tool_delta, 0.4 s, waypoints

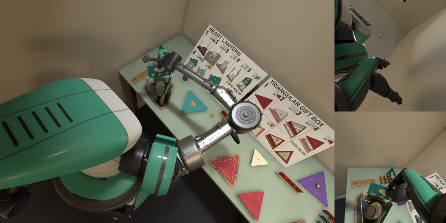R 33 722 556, -13 99 8, -3 -9 100, 0, tips 15 39 124, 17 51 125, 7 45 62, -10 42 56, -22 42 51. L -417 705 348, -51 -54 67, -60 78 17, 96, tips 15 12 123, 21 -106 124, 4 -106 125, -13 -107 122, -28 -104 102. Base. Camera 945, 9 92 39, 99 -10 0

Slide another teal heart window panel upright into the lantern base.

R498499509501501500500t502513495i502488495m500500500r500499501l501499501 L500500500499501499500t500500500m500500500 B500500500
